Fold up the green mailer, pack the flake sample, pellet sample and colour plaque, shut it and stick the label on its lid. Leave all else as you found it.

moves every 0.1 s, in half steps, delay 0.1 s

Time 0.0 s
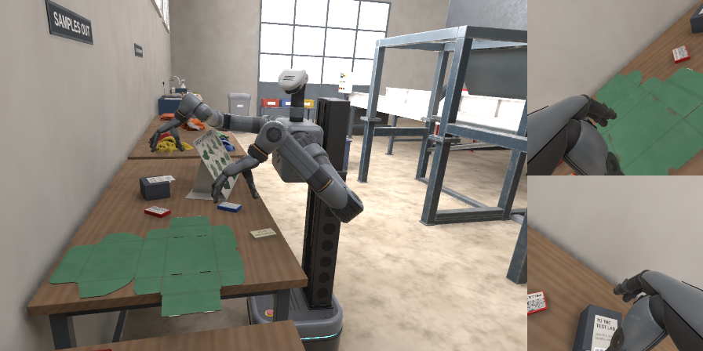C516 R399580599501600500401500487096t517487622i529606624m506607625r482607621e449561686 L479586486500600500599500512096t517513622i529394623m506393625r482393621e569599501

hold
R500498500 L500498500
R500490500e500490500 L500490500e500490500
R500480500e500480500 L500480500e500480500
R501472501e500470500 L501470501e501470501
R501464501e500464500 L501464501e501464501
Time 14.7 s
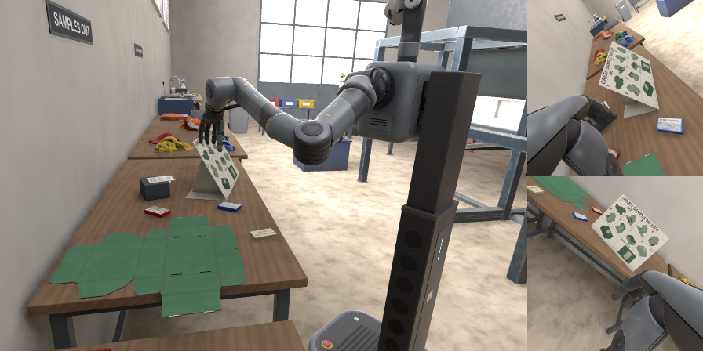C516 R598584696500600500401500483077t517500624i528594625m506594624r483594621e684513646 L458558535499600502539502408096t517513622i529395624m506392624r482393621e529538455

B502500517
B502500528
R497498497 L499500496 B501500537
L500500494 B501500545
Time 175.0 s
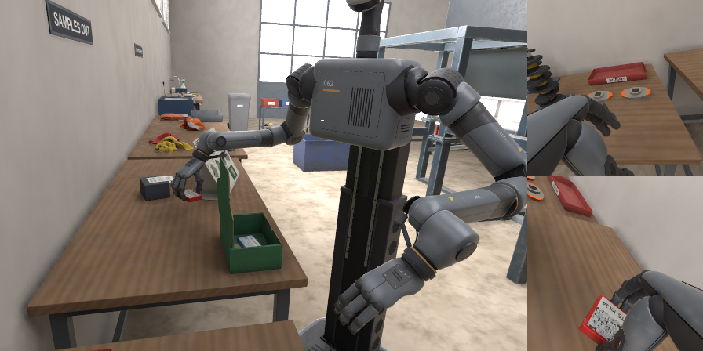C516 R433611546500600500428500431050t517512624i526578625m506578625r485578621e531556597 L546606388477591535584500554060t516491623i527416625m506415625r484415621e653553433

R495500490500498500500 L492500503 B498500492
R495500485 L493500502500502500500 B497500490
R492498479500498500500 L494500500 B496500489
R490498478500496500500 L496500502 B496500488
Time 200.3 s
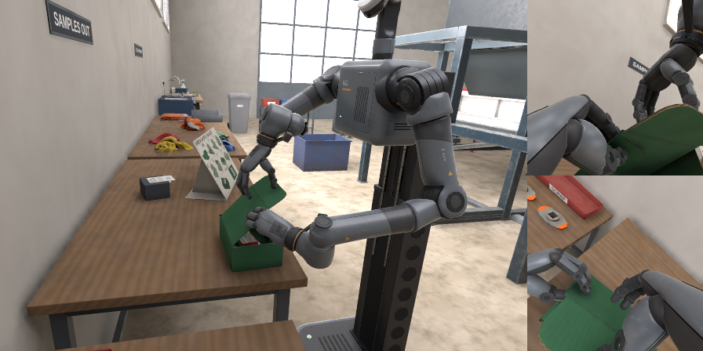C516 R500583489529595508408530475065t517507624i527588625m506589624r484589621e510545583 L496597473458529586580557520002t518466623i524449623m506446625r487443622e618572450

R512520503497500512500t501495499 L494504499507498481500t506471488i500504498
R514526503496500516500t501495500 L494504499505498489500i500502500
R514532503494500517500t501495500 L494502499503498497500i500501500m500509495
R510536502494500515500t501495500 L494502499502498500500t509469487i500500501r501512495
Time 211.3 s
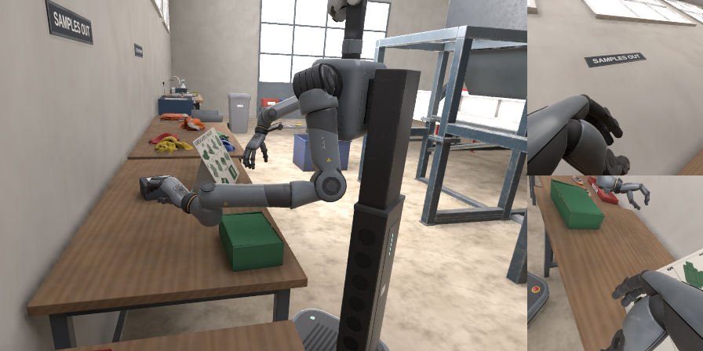C516 R502600633516599503428514432082t517497624i528596625m506596625r483597621e593511660 L412594517427545551542589482026t517474624i525432625m506432624r486432621e540573481

B513499433
B512499438
B510499443
B509499449
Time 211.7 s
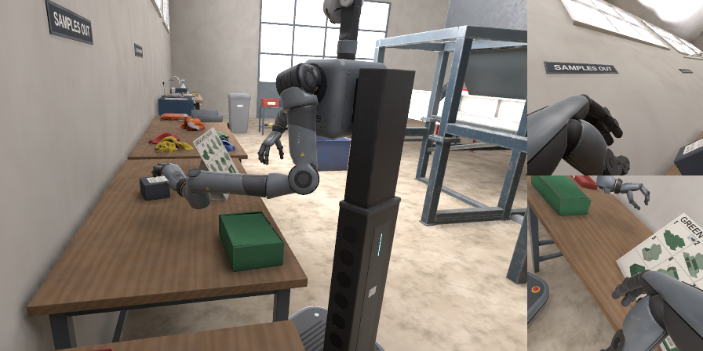C516 R520600650517599500416514448082t517497624i528596625m506596625r483597621e614511658 L409594555438545565537589474026t517474624i525432625m506432624r486432621e527573493

R500498497 L501500496 B509499455
B507499462
R498500499 B506499469
R498500499 B505499476
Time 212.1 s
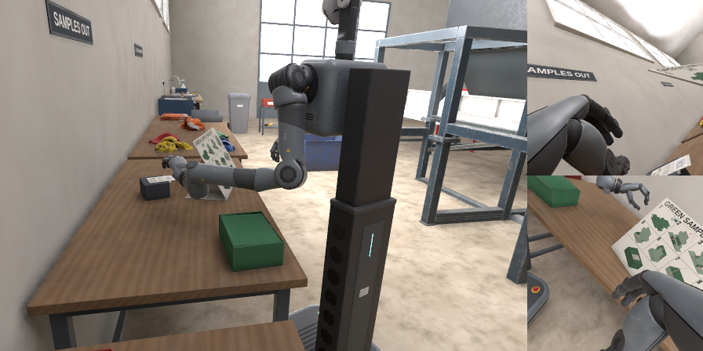C516 R534599659516599497410514460082t517497624i528596625m506596625r483597621e627511655 L411594580448545572533589469026t517474624i525432625m506432624r486432621e520573502

B503499484
R498500499 L500500496 B501499492
hold
hold
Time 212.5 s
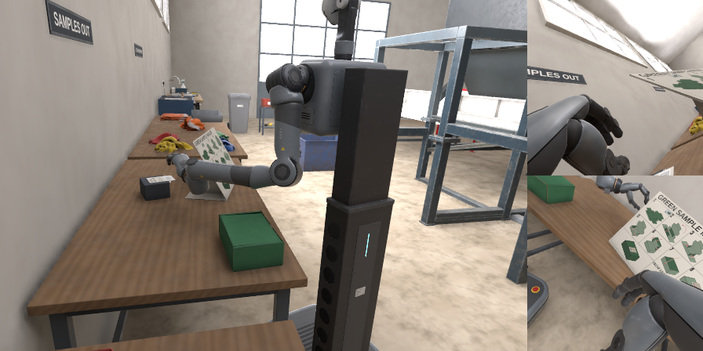C516 R538600662516599497408514463082t517497624i528596625m506596625r483597621e630511654 L412594587451545574532589468026t517474624i525432625m506432624r486432621e519573504

hold
hold
R500500500
hold
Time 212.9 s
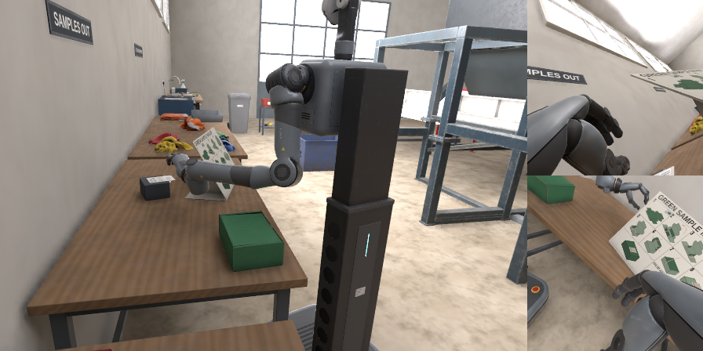C516 R538600662516599497408514463082t517497624i528596625m506596625r483597621e629511654 L412594587451545575532589468026t517474624i525432625m506432624r486432621e519573504

hold
L495530522t500501500i500499500m500499500r500499500 B500500500
L490560544500498500500
L489564555
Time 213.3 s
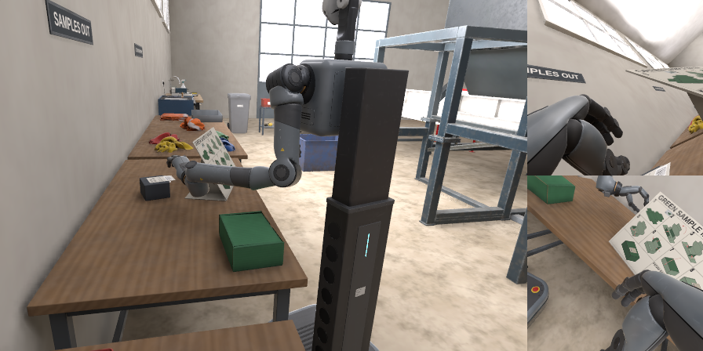C516 R538599661516599497408514463082t517497624i528596625m506596625r483597621e629511654 L411600591450545574532589468027t517475624i526431625m506432624r485431621e517575511

L486558552
L484550548
L482542542
L478536541e460500537
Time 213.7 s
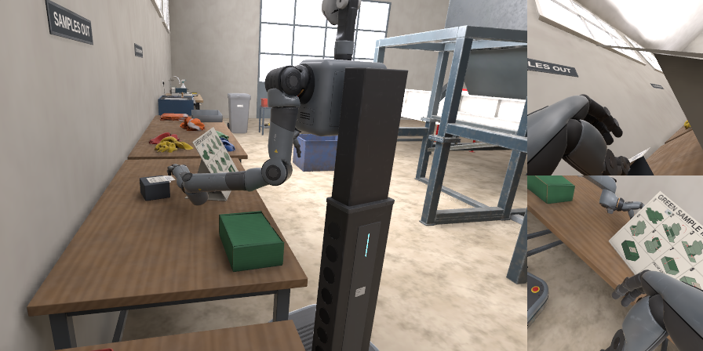C516 R538600662516599497408514463082t517497624i528596625m506596625r483597621e629511654 L408610601450544574532589468028t517475624i526431625m506431624r485431621e513577521

L476530537
L483518523
hold
hold
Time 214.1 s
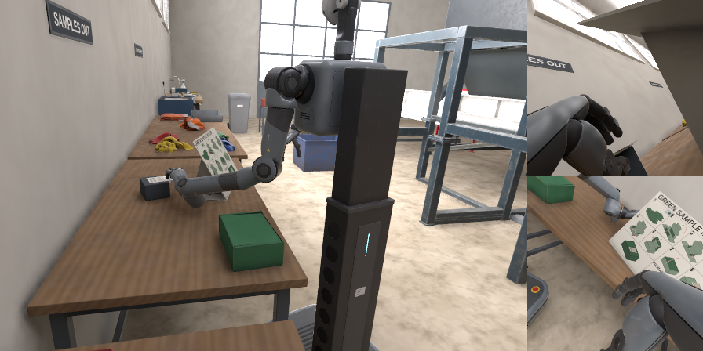C516 R538600662516599497408514463082t517497624i528596625m506596625r483597621e630511654 L403616608450545574532589468028t517475624i526431625m506431624r485431621e505577529

hold
hold
hold
L487502520t500498500i500501500r500503500
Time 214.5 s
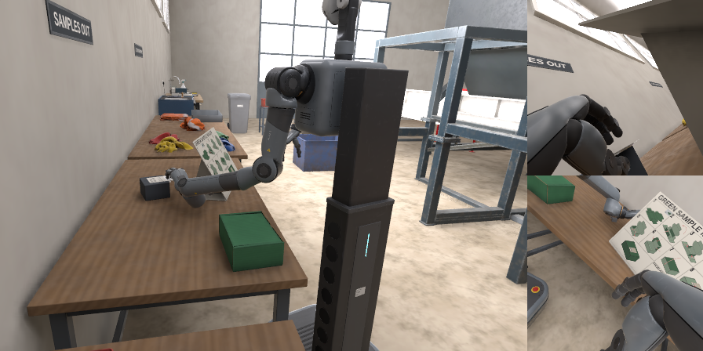C516 R538599662516599497408514463082t517497624i528596625m506596625r483597621e629511654 L404615607450545574532589468028t517475624i526431625m506431624r485431621e505577528

L477502535t501493499i500503500m500501500
L478502533t500498500i500502500m500502500r500502500
L487502520t500495499i500503500
L494500508t501490497i500506498m500503499
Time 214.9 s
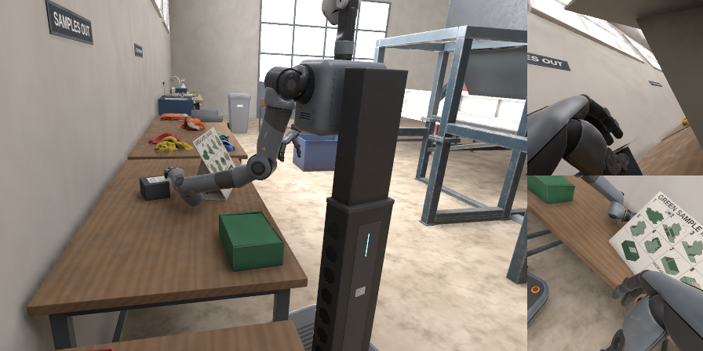C516 R538600662516599497408514463082t517497624i528596625m506596625r483597621e629511654 L399616614450545574532589468022t517471623i525433625m506433624r486434621e499576534

Lt500501500i500501500m500501500
hold
Lt499504502i500499501m500501501r500503500
Lt500498500i500504500m500504500r500505500
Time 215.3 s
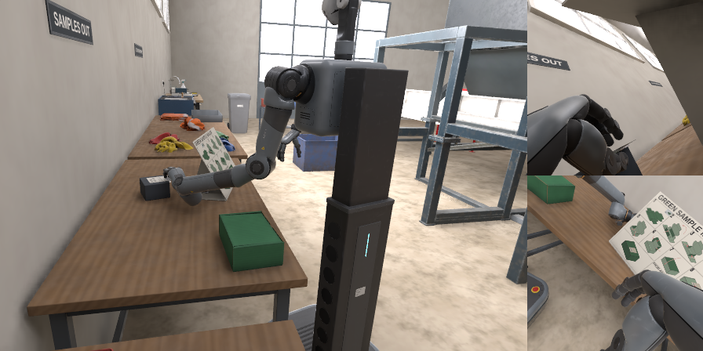C516 R538599662516599497408514463082t517497624i528596625m506596625r483597621e629511654 L399616614449545574532589468020t517471623i525435625m506434624r486434621e499575534

Lt500496500m500505500
Lt500495500i500505500m500505500r500505500
Li500504500m500505500r500505500
Lt500497500i500504500m500505500r500505500
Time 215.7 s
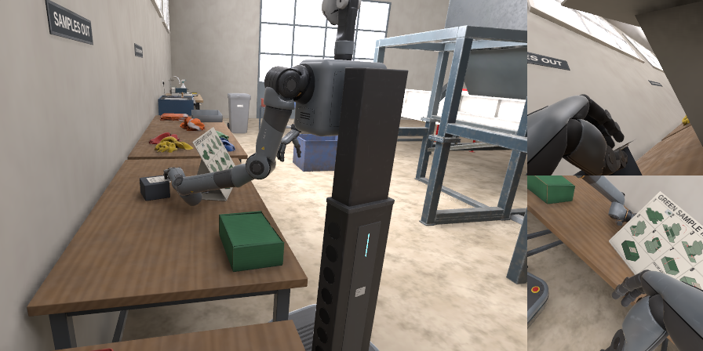C516 R538600662516599497408514463082t517497624i528596625m506596625r483597621e629511654 L399616614449545574532589468009t517466624i525440625m506440625r486440621e499575534

Lt500496500i500505500m500505500r500505500
Lt500496500i500505500m500505500r500505500
Lt500496500i500505500m500505500r500505500
Lt500499500i500501500m500501500r500501500
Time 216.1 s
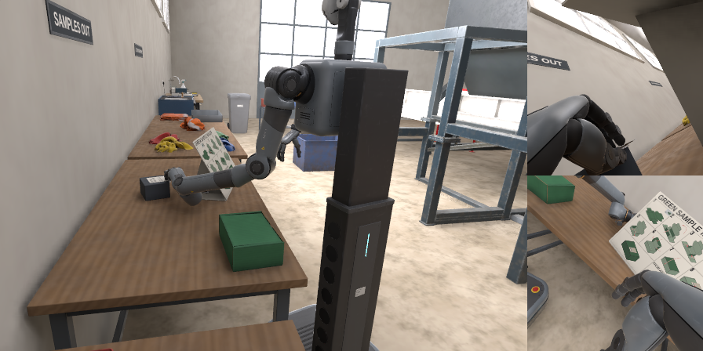C516 R538599662516599497408514463082t517497624i528596625m506596625r483597621e629511654 L399616614449545574532589468002t517463624i524446625m506444625r487445622e499575534

Lt501490496i500504498m500503498r500502499
Lt502480492i499509495m500505496r500504498
Lt503476489i499513494m500508495
L500502500r500505498
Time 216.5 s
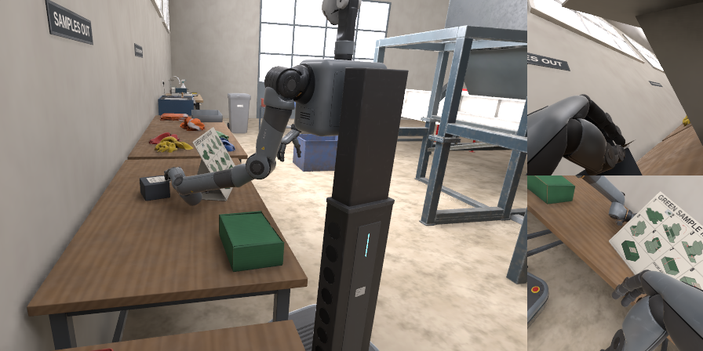C516 R538599662516599497408514463082t517497624i528596625m506596625r483597621e629511654 L399616614449544574532589468000t517459622i524446624m506445624r487445621e499575534

Lm500509496
Lt503480491
hold
L500502500500500496500
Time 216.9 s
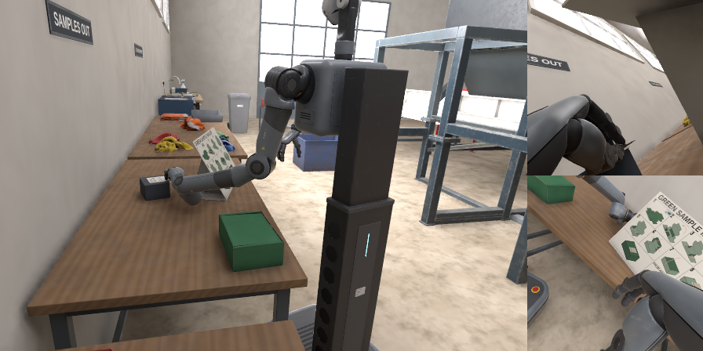C516 R538599662516599497408514463082t517497624i528596625m506596625r483597621e629511654 L399615614449544574532589468000t517459622i524447624m506445624r487445621e499575534

L495488497507500488500
L489472492514498482500
L485464490519496481500
L488460489521496482500
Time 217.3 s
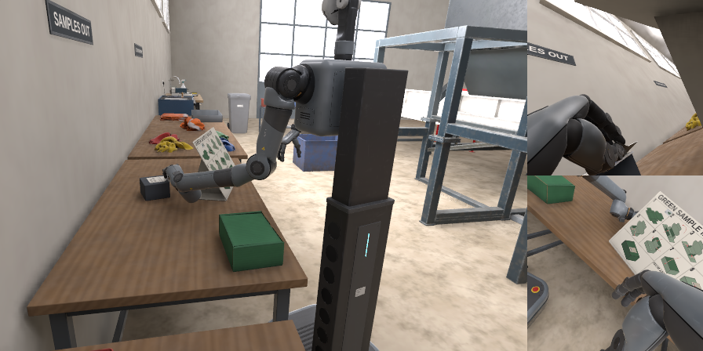C516 R538600662516599497408514463082t517497624i528596625m506596625r483597621e630511654 L397610613454543578542588477000t517458622i524446624m506447624r487448620e500576532

L488458489519496485500
L489458492518496487500i499514494m500505497e503500486
L491460495517496489500
L491460495515496490500
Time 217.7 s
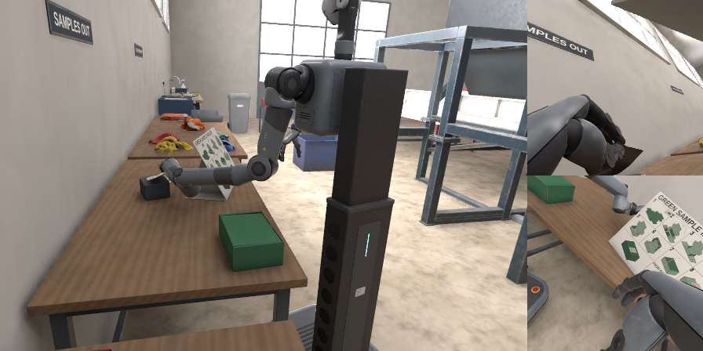C516 R538599662516599497408514463082t517497624i528596625m506596625r483597621e629511654 L395601611456536582552585490000t517458622i524446624m506447624r487448620e501576529

L493458496515496490500
L493460496514496491500
L496476498507498495500
hold
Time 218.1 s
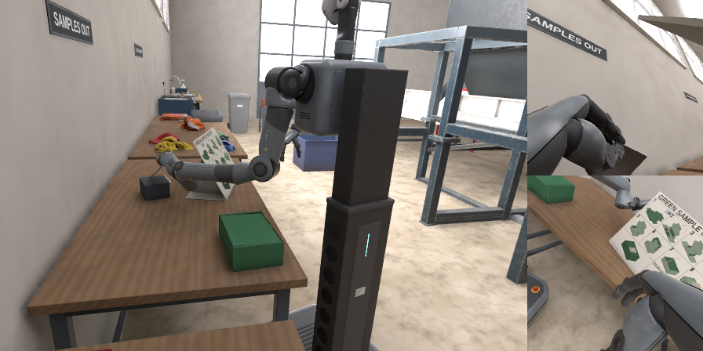C516 R538600662516599497408514463082t517497624i528596625m506596625r483597621e629511654 L394594611456532584557582498000t517458622i524446624m506447624r487448620e502576528

hold
hold
L495486502
L490472502
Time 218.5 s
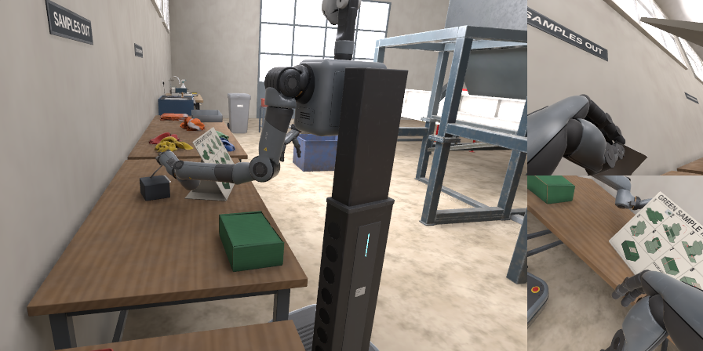C516 R538600662516599497408514463082t517497624i528596625m506596625r483597621e629511654 L393592611456532584557582498000t517458622i524446624m506447624r487448620e502576527

L487470495
L483472489
L478472477
L478474470e481494467
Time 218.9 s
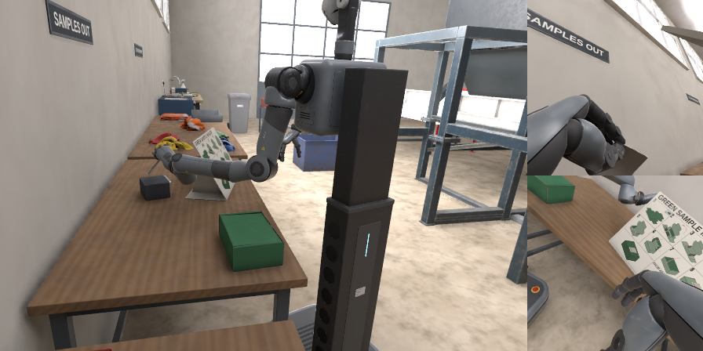C516 R538600662516599497408514463082t517497624i528596625m506596625r483597621e629511654 L391586610456532584557582498000t517458622i524446624m506447624r487448620e500576525

L486484479e487496477
Lt503481492e497498494
L500500500
hold
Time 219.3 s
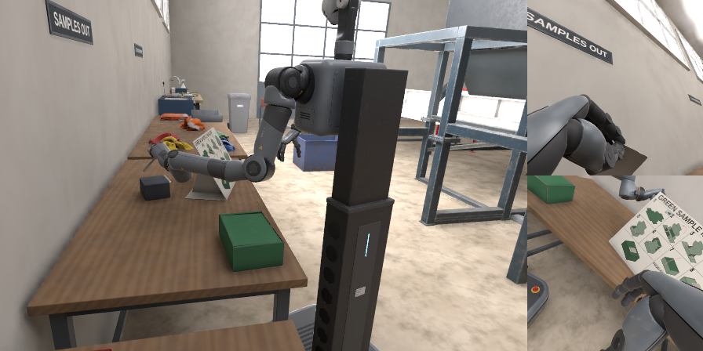C516 R538599662516599497408514463082t517497624i528596625m506596625r483597621e629511654 L388584606457532584557582498000t517458622i524446624m506447624r487448620e497575520

hold
B499500504
B498500511
B497500520
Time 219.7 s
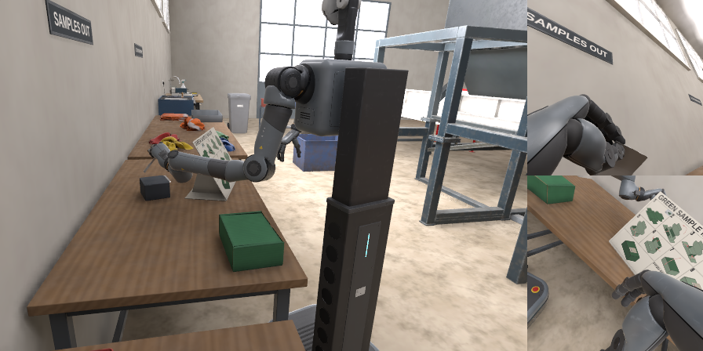C516 R537600661516599497408514463082t517497624i528596625m506596625r483597621e629511654 L388584605456532584557582499000t517458622i524446624m506447624r487448620e497575520

L499498497 B495500528
R498500499 L498500496 B493500535
B492500542
R499498497 L500500496 B492500548
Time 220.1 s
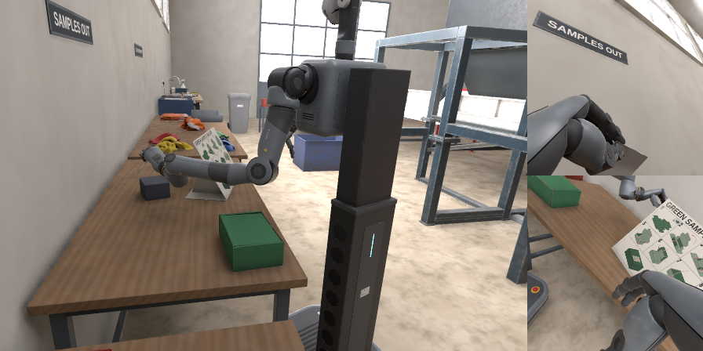C516 R525600654516599499413514453082t517497624i528596625m506596625r483597621e617511658 L383584581447532578557582505000t517458622i524446624m506447624r487448620e502575509

B491499553
R498500499 B489499559
B488499563
L501498496 B487499568
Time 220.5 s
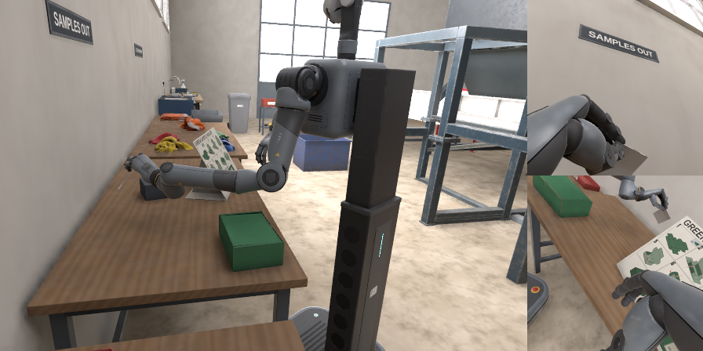C516 R508600640517599502423514438082t517497624i528596625m506596625r483597621e598511660 L381584543434532568555582515000t517458622i524446624m506447624r487448620e511575493

B487499572
L501498499500498500500t504482492i499515493m500505498r500503499 B486499576
B485499579
B485499580
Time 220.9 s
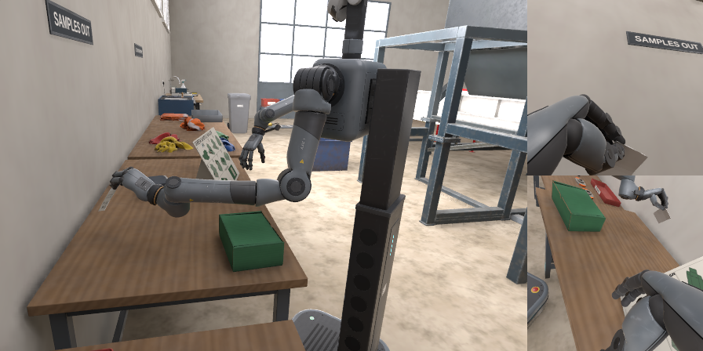C516 R490600617516599505439514422082t517497624i528596625m506596625r483597621e573511657 L389584493420532550550582528000t517458622i524447624m506447624r487448620e527575475

L502500499 B485499581
B485499581
R500500500 B485499581
B486499579
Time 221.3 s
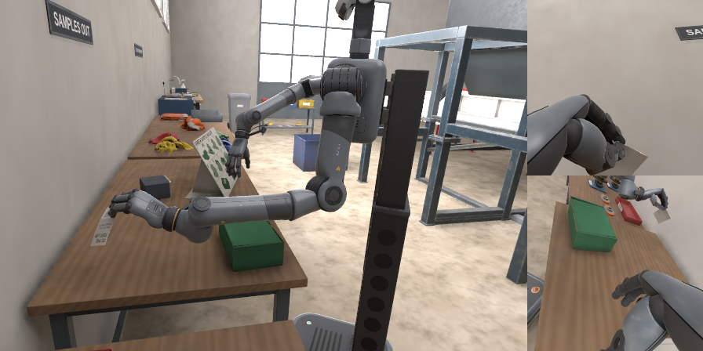C516 R478600592514599509458514410082t517497624i528596625m506596625r483597621e553511651 L408584449411532531543582538000t517458622i524447624m506447624r487449620e543575464

B486499577
B486499576
B487499572
B488499568
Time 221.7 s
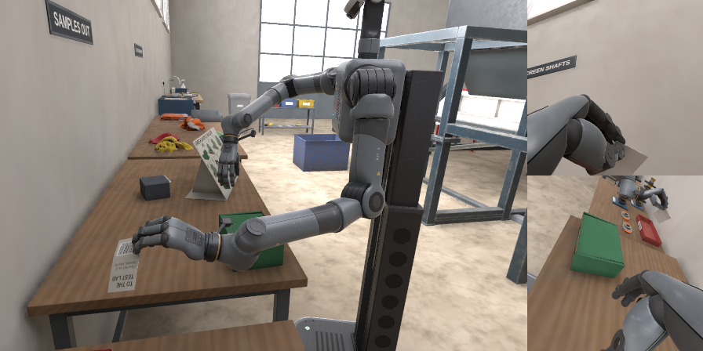C516 R472600560511599512483514402082t517497624i528596625m506596625r483597621e526511634 L441584403406532506531582548000t517458622i524447624m506447624r487449620e571575452

B489499562
R500500502 L498498502 B489499557
B490499551
B491499545
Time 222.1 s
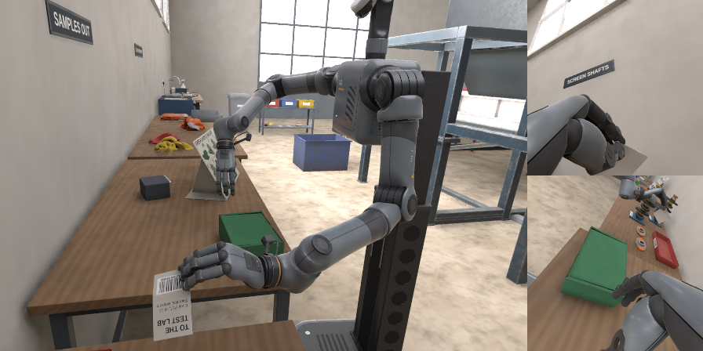C516 R472600540509599514499514401082t517497624i528596625m506596625r483597621e515511624 L467584380406532491523582553000t517458622i524447624m506447624r487449620e586575450

L500500502 B493499539
R500500502 L498500502 B495499532
B496499525
B497499517
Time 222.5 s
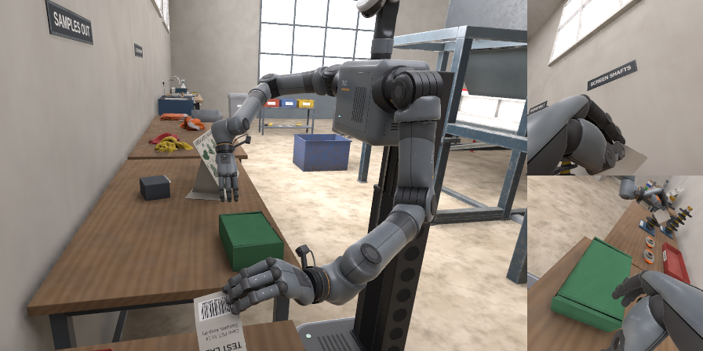C516 R474599526507599515510514402082t517497624i528596625m506596625r483597621e507511613 L487584367407532480517582555000t517458622i524447624m506447624r487449620e598575449

R499500504 L497500503t502482493 B498499509
hold
hold
hold
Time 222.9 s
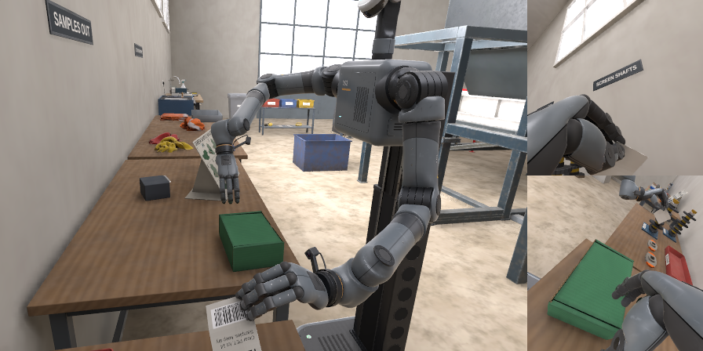C516 R475599524507599515513514402082t517497624i528596625m506596625r483597621e505511611 L492584365408532478516582555000t517458622i524447624m506447624r487449620e602575450

hold
R500500498
hold
hold
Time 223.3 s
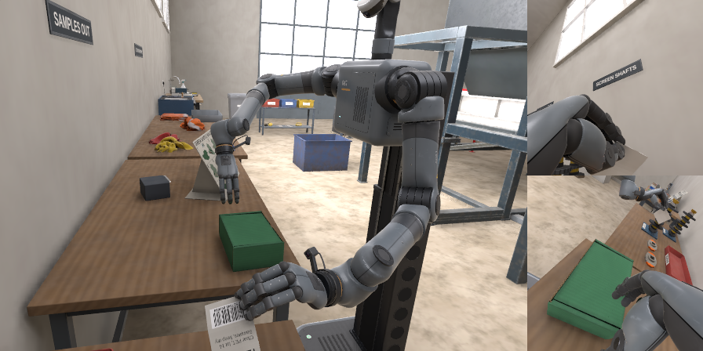C516 R475600523507599515513514402082t517497624i528596625m506596625r483597621e505511611 L491584365408532478516582555000t517458622i524446624m506447624r487449620e601575450

hold
L504500544503514503500 B500500500
L506498588505530505500
L508498605507534506500e555496511
L507498607507536506500e551494508
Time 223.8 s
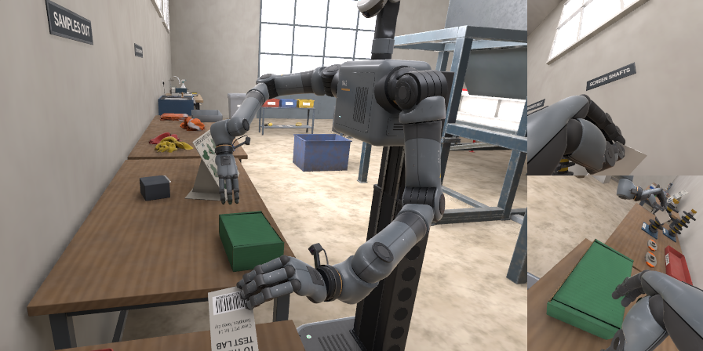C516 R475600523507599515513514402082t517497624i528596625m506596625r483597621e505511611 L492584378405531492522581555000t517458622i524446624m506447624r487449620e610574452

L506500604507536506500e543494508
L504500604507536506500e535492508
L504500604505534505500e529494507
L504500604505534505500
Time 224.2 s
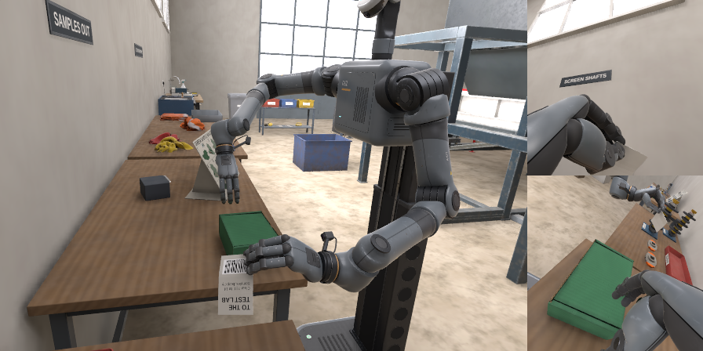C516 R475599523507599515513514402082t517497624i528596625m506596625r483597621e505511611 L493584399405527515531579552000t517458622i524446624m506447624r487449620e616573454

L502500601507534506500
L501500599507534504500
L499500597505532503500e510496500
L499502597505530505500e508496500
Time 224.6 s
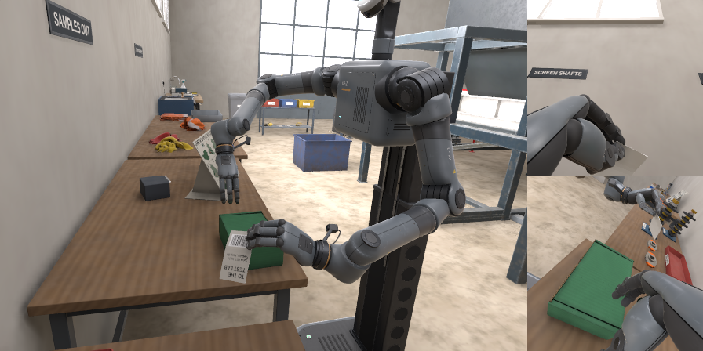C516 R475600524507599515513514402082t517497624i528596625m506596625r483597621e505511611 L494584422411523539541578547000t517458622i524446624m506447624r487449620e620573456

L500502595505528505500
L498500592505528503500
L497500590505526503500
L497500588505526503500e494502501
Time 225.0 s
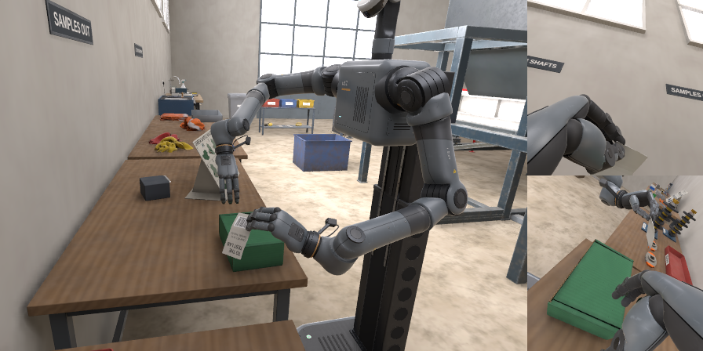C516 R475600524507599515513514402082t517497624i528596625m506596625r483597621e505511611 L494585447423518561549578539000t517458622i524446624m506447624r487449620e621573457

L496502585505524503500e492502498
L496502585503524503500e487504501
L496502583503522503500e485506504
L497504582503522503500e483506504
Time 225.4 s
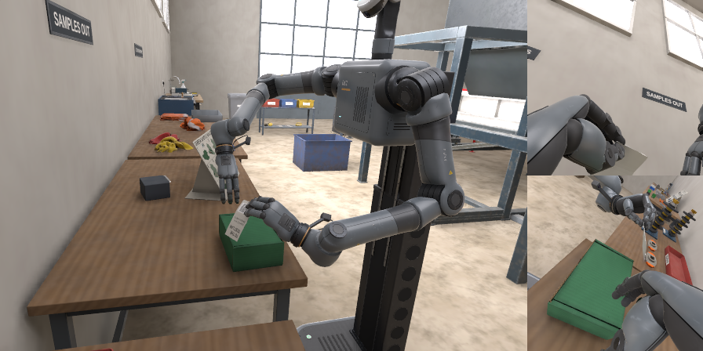C516 R475600523507599515513514402082t517497624i528596625m506596625r483597621e505511611 L494585464433514573553578533000t517458622i524446624m506447624r487449620e619573458

L495504579503520503500e481506504
L494506577503518503500
L493510572503518503500
L493512564504516501500
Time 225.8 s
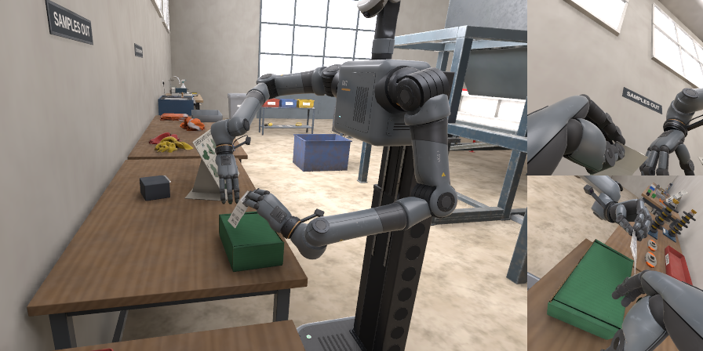C516 R475600524507599515513514402082t517497624i528596625m506596625r483597621e505511611 L494586484446510583556578527000t517458622i524446624m506447624r487449620e613575460

L497508538502510500500
hold
hold
hold
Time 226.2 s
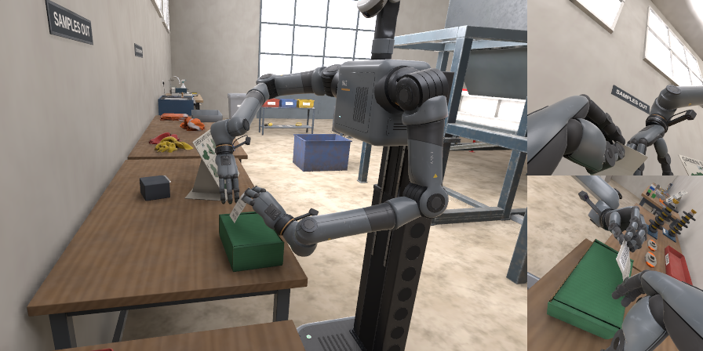C516 R475600524507599515513514402082t517497624i528596625m506596625r483597621e505511611 L493588492451509587557578524000t517458622i524446624m506447624r487449620e611576461

hold
L499524506
L497546512500500498500
L500538508502500492500
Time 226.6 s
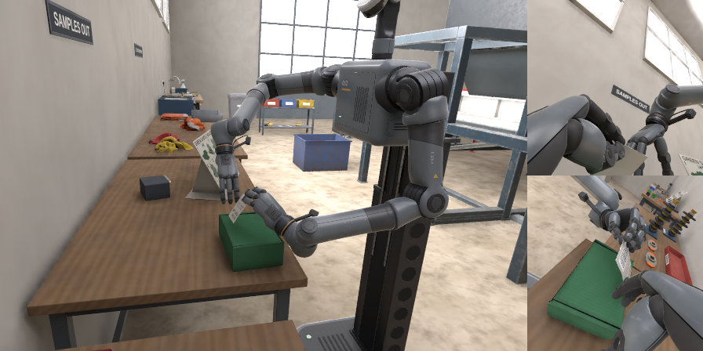C516 R475600523507599515513514402082t517497624i528596625m506596625r483597621e505511611 L493591492451509587557578524000t517458622i524446624m506447624r487449620e609576462

L508522502504498484500e514496493
L515516497505498479500
L515514497508498475500
L511514498510496474500
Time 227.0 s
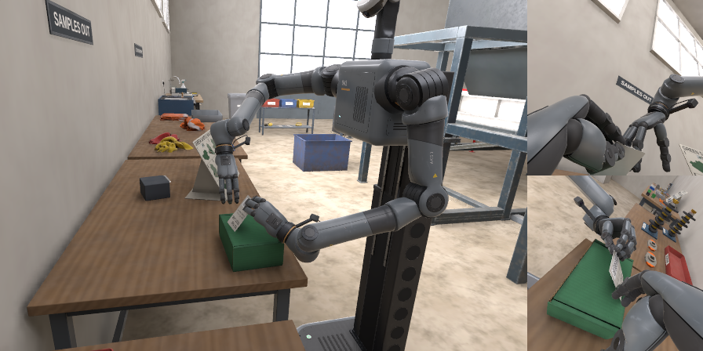C516 R475600524507599515513514402082t517497624i528596625m506596625r483597621e505511611 L494596493452512587565571527000t517458622i524446624m506447624r487449620e612575461

L507516498510496476500t503483492i499516492
L505518497507498479500
L503518497506498483500
L503516497506498485500
